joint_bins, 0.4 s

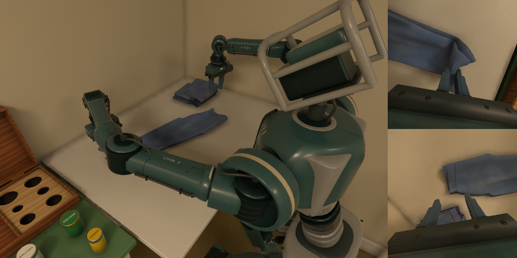R joints 115 41 -109 79 -72 91 -142, 534 -262 939, 1 1 -100, 5 100 1, 55. L joints 95 27 -96 46 -82 89 -164, 624 265 854, 0 -4 -100, 5 100 -4, 11. Torso joints 263. Base. Camera -88 558 1465, 54 -59 -60, -73 -68 1

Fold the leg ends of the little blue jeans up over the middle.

128 128 128 128 128 128 128 128 138 123 131 141 129 134 144 13 128 128 128 128
